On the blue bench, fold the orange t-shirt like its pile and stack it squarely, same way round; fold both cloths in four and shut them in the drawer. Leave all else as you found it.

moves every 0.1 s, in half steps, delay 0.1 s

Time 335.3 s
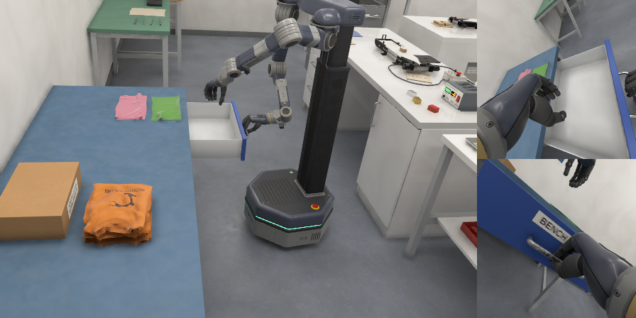C531 R531761751440579491422439488000t516543622i521550625m506546623r488547621l473557609e574700827 L494707724497600504559506419036t515479625i521428625m504428625r487427622l472426609e560608667

R503494503499502501500t500504498i500498500m499500500r500499500l500499500
R504490504t499496500i500504501m499503501r500501500l500501500
R506492503497502500500t499495500i498504501m500504501r500503500l500502500
R506494503t498499499i500500499m500502500r500501500l500501500
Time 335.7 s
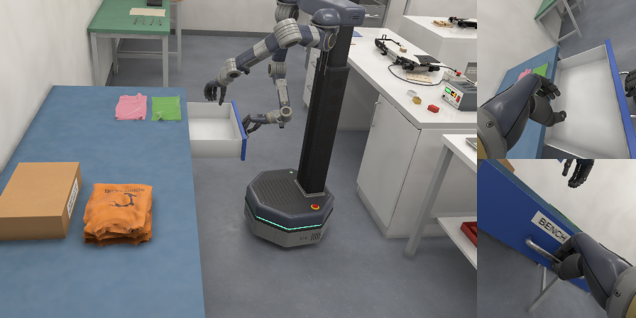C531 R531761751439579491422439489000t516538623i522554627m504548623r488548621l473558609e574700827 L494707724497600505559506419036t515479625i521428625m504428625r487427622l472426609e560608667

Rt499500499i500504500m500502500r500502500l500502500
Rt500496500i500509500m501509501r500508500l500507500
R504498501t500491501i499515499m501513502r500515501
R504498501t500492502i499510498m500510502r500511500l500504500
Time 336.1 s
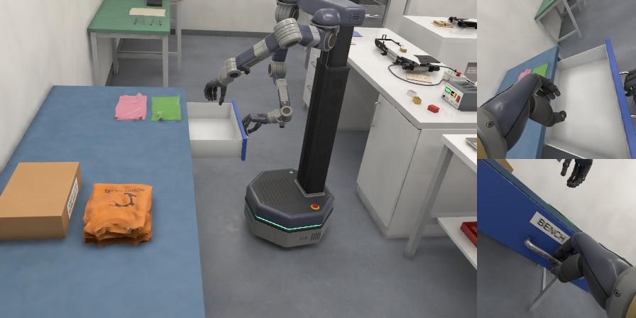C531 R532760751439579491422439490010t515534623i522560627m505556624r488556622l473564610e574700827 L494707724496600504559506419036t515479625i521428625m504428625r487427622l472426609e560608667

R504498501t500493502i499507499m499509501r500509500l500505500
Rt500497501i500502500m499506500r500505500
Rt500499500i499500500
Rt500501500i500499500m500505501
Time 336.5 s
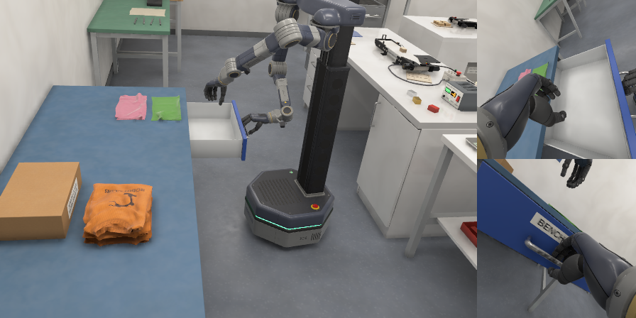C531 R532760751440579491422439489022t515528624i521566626m504563624r488566622l473569610e574700827 L494707724497600504559506419036t515479625i521428625m504428625r487427622l472426609e560608667

hold
Rm499505501
R501496501t500499500i500501500m499507501r500501500
R509488503501502499500
R516478504501500496500t500498500i500502500m500508502r500502500l500502500
R520464505501498496500m500506501
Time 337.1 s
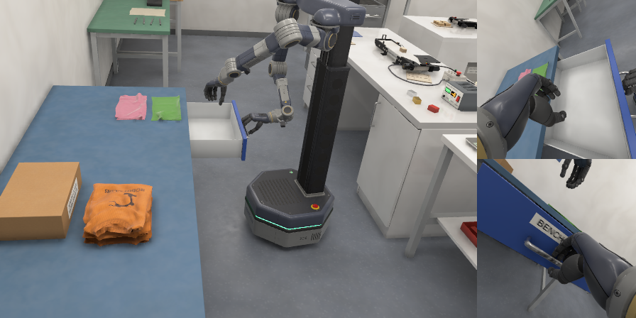C531 R534758751440580492421440490026t515527624i521566626m503569625r488567622l473569610e575700829 L494707724497600505559506419036t515479625i521428625m504428625r487427622l472426609e560608667

R519454510501496493500t500498500i500502500m501500500r500502500
R509448511503492489500m500497499
R499446516503490489500m500497499r500502500l500501500
R495446523503488489500t500499500
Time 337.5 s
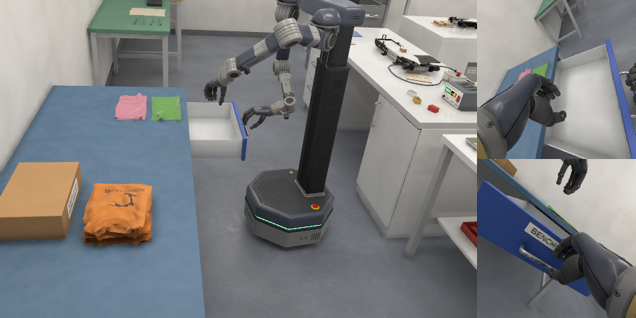C531 R536748753447584491417446485029t515525624i521569626m504570625r488569622l473570610e585698839 L494707724497600505559506419036t515479625i521428625m504428625r487427622l472426609e560608667

R493446527503488489500t500499500i500501500l499502500
R493446530503488489500m500501500
R493448530501488490500t500499500
R495458526500492492500
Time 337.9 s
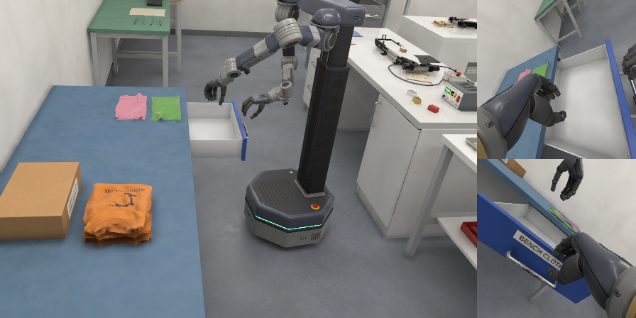C531 R535737759456589489414454476030t515525624i521569626m504569625r488570622l472572610e595693850 L494707724497600505559506419036t515479625i521428625m504428625r487427622l472426609e560608667

R496472518500494494500
R499488510
hold
hold
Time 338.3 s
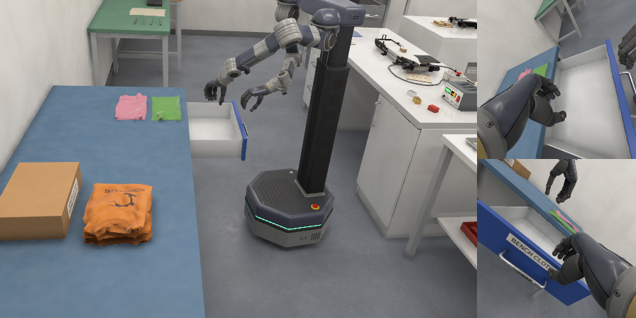C531 R534732762460591487414458472031t515524624i521570626m504570625r488570622l472572610e598691853 L494707724497600504559506419036t515479625i521428625m504428625r487427622l472426609e560608667

hold
R496490510501496499500
R486480523503492494500i500501500r500501500 L500500503500502500500
R477470539504486493500 L500500506500506500500
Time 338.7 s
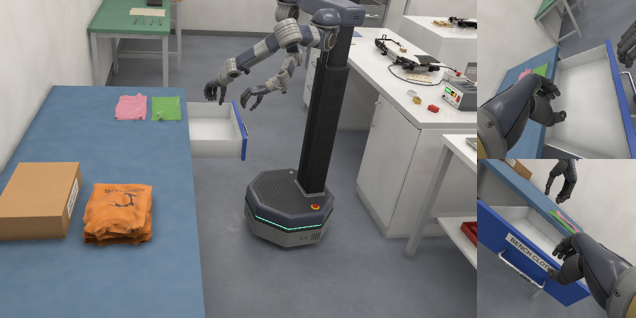C531 R533730764462592487414460469031t515524624i521570626m504570625r488570622l472572610e600690855 L494707724497600505558506419036t515479625i521428625m504428625r487427622l472426609e559609667

R466462550506480491500t500499500 L500500506500508500500
R457456553507478490500 L499500507500508500500
R453454549506476491500e489488528 L499500507500508500500
R450460543505476489500e467498526 L499500507500508500500
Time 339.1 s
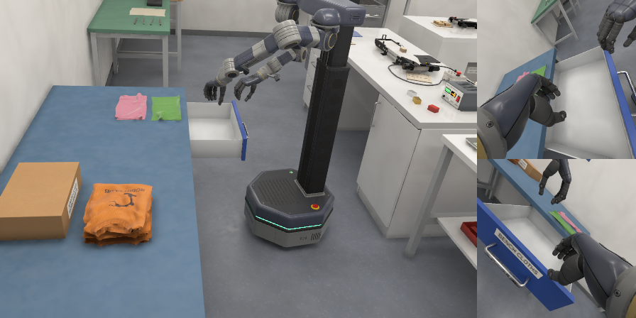C531 R524721775471595486418468453032t514523624i521570626m504570625r488571622l472572610e602686862 L494707725497600505553506415036t515479625i521428625m504428625r487427622l472426609e559610668

R447464538505476489500e452508512 L497500509500508500500
R444468526507474490500m500501500l500501500 L497502509500508500500t500499499m500501500r500501500
R439472514507474490500 L496502507500508500500
R435478504507474490500 L497500509500510500500t500499500
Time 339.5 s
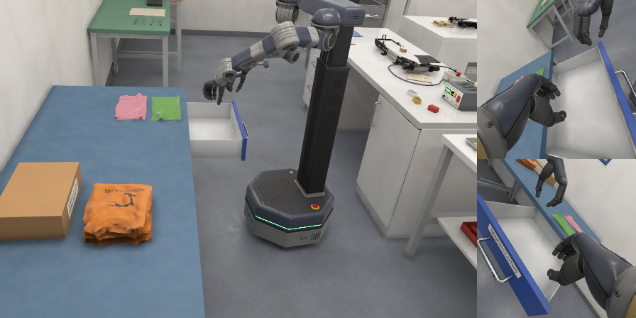C531 R511714781482597486426477437033t514523624i521570626m504571625r488571622l472573610e591690860 L493708727498600505547506412034t515478624i521428625m504428625r487428622l472426609e557612669

R431482497507474496500 L497500506499510501500
R432486493506476497500 L497500506500510500500
R442494494506482497500 L499500504500510500500
R453498494504486499500 L499500504500508500500
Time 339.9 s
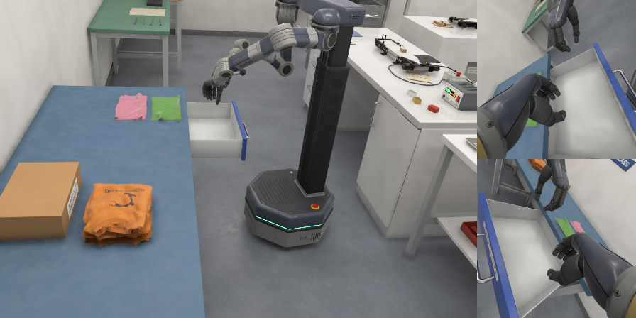C531 R497711779489599487438483423033t514523624i521570626m504571625r488571622l472573610e582700827 L492708728498600505540505409034t515478625i521428625m504429625r487428622l472426609e555614670

R453494494503486500500 L500500506499506499500
R439492494504484499500 L499500507497508500500i500501500l500501500
R415492490506480497500 L496500507499512501500
R401490488507474498500 L493502510500512500500
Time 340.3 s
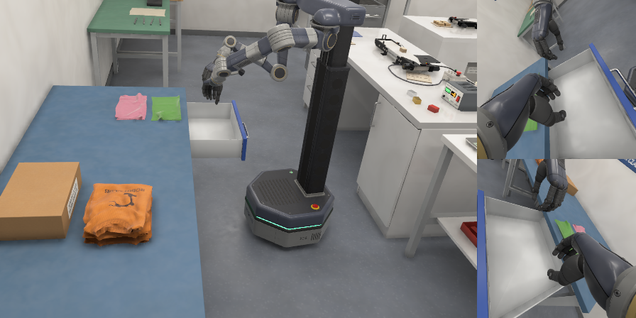C531 R483711777493599489448487415033t514523624i521570626m504571625r488571622l472573610e566693796 L491708729498600504534505406034t515478625i521429625m504429625r487428622l472426609e554615671

R401490488507472498500 L492502511499512499500
R409492490507474498500 L490500516499514499500
R422492491506476500500 L490500519500514500500
R436496483504478499500 L486500529500514500500
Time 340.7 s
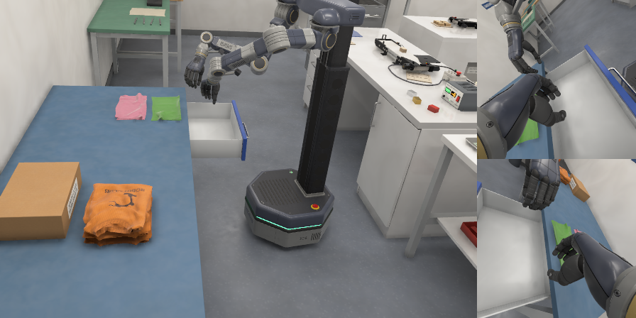C531 R462709774498600493467492406033t514523624i521570626m504571625r488571622l472573610e541680791 L488709732499600504524504403034t515478625i521429625m504429625r487428622l472426609e550618675

R450500460504482499500 L475502546499516501500
R462502438504484501500 L464504560499516501500
R472502423503486503500 L459504569500514500500
R483502425501490501500 L462502566500510500500
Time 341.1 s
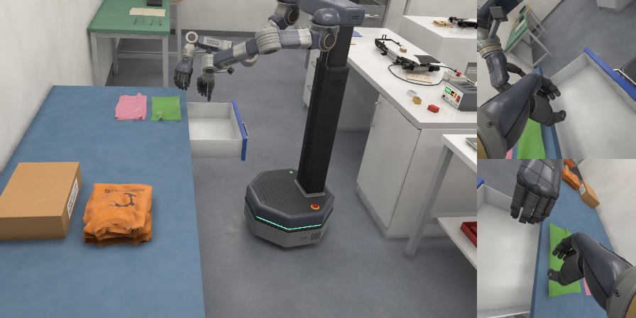C531 R452710762499600496480496402033t514523624i521570626m504571625r488571622l472573610e530671790 L480710744500600504512504401034t515478625i521429625m504429625r487428622l472426609e541623686

R492502442501494501500 L471500553500508500500
R498502465500496500500 L484498534
R503500483
Re497492494
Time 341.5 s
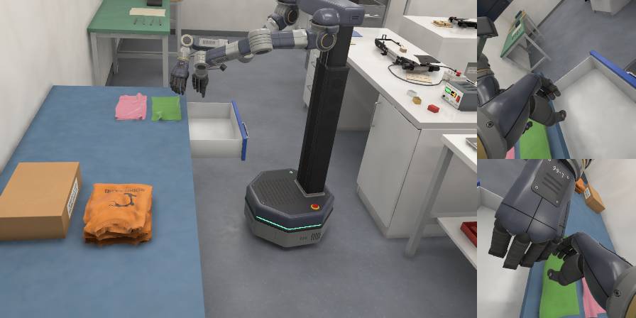C531 R451710753500600497484497401033t514523624i521570626m504571625r488571622l472573610e527667789 L476710752500600503509503400034t515478625i521429625m504429625r487428622l472426609e537626694

R503498500
hold
L501500501
B501499500
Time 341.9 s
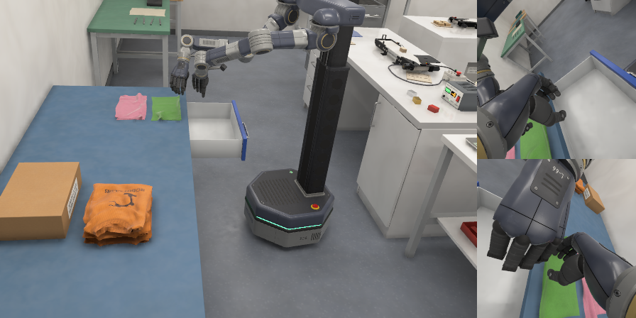C531 R451710753500600497484496401033t514523624i521570626m504571625r488571622l472573610e527666788 L476710752500600504509504400034t515478625i521429625m504429625r487428622l472426609e537626694

B507496503
B515490506
B522485509
B529480512
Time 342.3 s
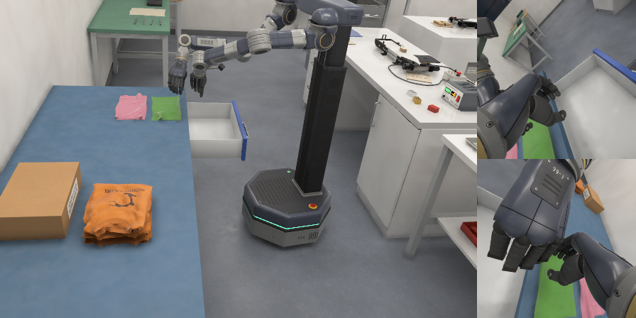C531 R445710752499600497485497401033t514523624i521570626m504571625r488571622l472573610e520666789 L470710751499600504511504401034t515478625i521429625m504429625r487428622l472426609e532626695

L499500504 B536476514
B541473516
B545471518
B548469520
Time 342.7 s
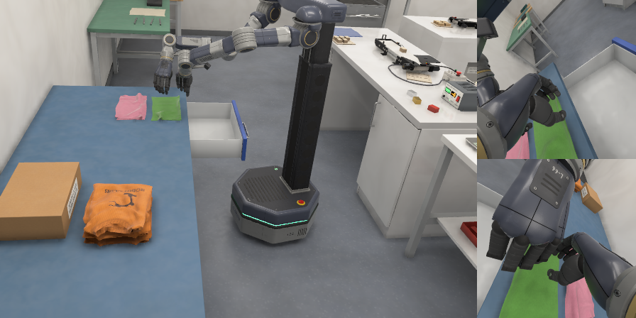C531 R426710751500600496490496401033t514523624i521570626m504571625r488571622l472573610e500666791 L451710751500600504516504401034t515478625i521429625m504429625r487428622l472426609e516626698

B550467521
B551467520
B550468520
B547469519
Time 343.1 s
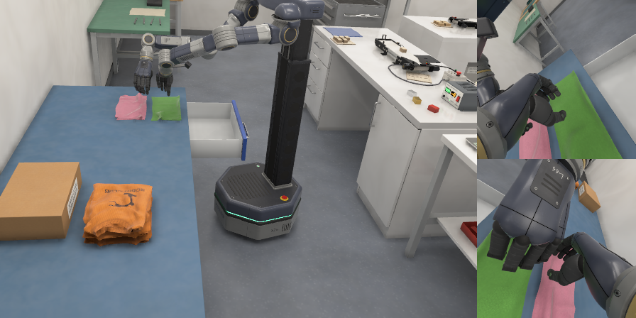C531 R402711747500600496497496400033t514523624i521570626m504571625r488571622l472573610e474666791 L427710749500600503522503402034t515478625i521429625m504429625r487428622l472426609e495626699

B543471518
B539475516
B533479513
B527482510
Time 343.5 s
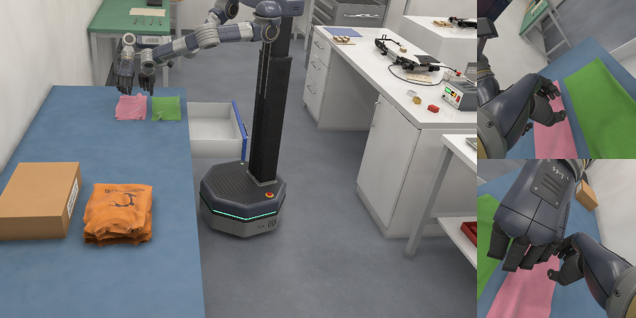C531 R384711743501600496502496400033t514523624i521570626m504571625r488571622l472573610e453667790 L409710746499600503527503404034t515478625i521429625m504429625r487428622l472426609e480625700

B520487508
B512492505
hold
hold
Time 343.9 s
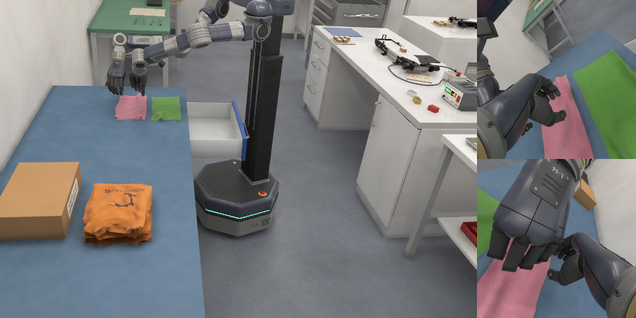C531 R377711741501600496503496400033t514523624i521570626m504571625r488571622l472573610e447667790 L402711745499600503528503404034t515478625i521429625m504429625r487428622l472426609e474625700

hold
hold
hold
hold
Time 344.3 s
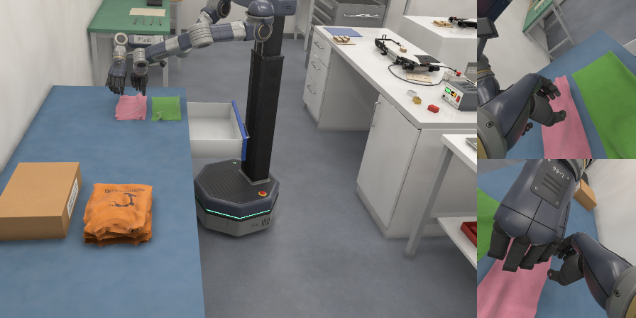C531 R378710741500600496503496400033t514523624i521570626m504571625r488571622l472573610e446666790 L403710745499600503528504404034t515478625i521429625m504429625r487428622l472426609e474626700

hold
hold
hold
hold
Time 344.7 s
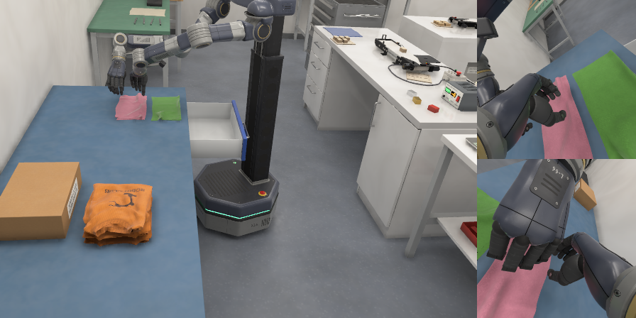C531 R378710741500600496503496400033t514523624i521570626m504571625r488571622l472573610e446666790 L403710745499600503528504404034t515478625i521429625m504429625r487428622l472426609e474626700

R501506501t501499500i500501500r500501500 L501506501
R501516501t501498500m500501500r500502500l500501500 L501516501t500501500i500499500m500499500r500499500l500499500
R504528501i500501500 L503528500500502500500
R504534501t500498500i500502500m500502500l500502500 L503536500i500498500m500498500r500498500l500498500
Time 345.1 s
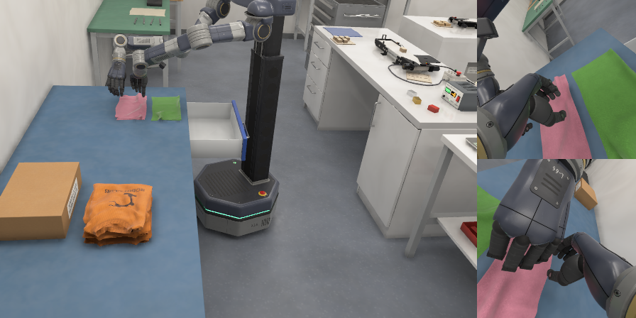C531 R378714741500600496503496400035t515522624i521571626m504572625r488573622l472574610e447667791 L403714745499600504528504404035t515478625i521429625m504428625r487428622l472426609e474628701

R504538501 L503538503t500501500
R506540503i500502500m500502500r500501499l500502500 L504538501499502501500t500502500i500498500l500498500
R504538504t500499500 L503540500m500499500r500499500
R503536503t500499500r500502500 L503538500500502500500
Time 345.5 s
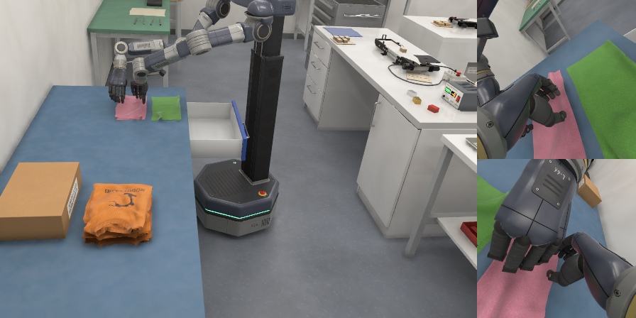C531 R379723741501600497503496400038t515521624i521574626m504574625r488573621l472576610e447669793 L403723745499600503527503404038t515480625i521426625m504427625r487426622l472424609e473635703

R504528501 L504528501
R504518501 L504518501
R504508501 L503508500
hold
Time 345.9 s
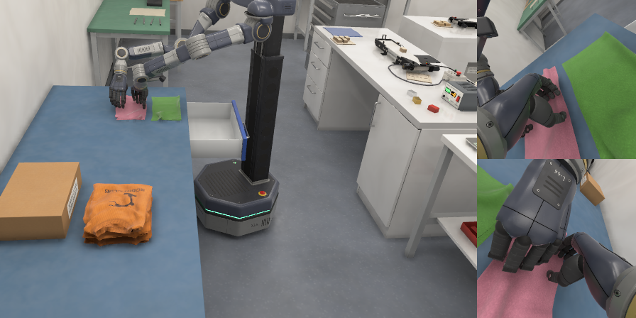C531 R379728741500600496503496400039t515520624i521574626m504574625r488575622l472576610e446670794 L403728745499600504526504403039t515480625i521426625m504426625r487426622l472424609e473639705

L501498501
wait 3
R501500501 L503502500
R501504501 L503504500
R503504500 L503506503
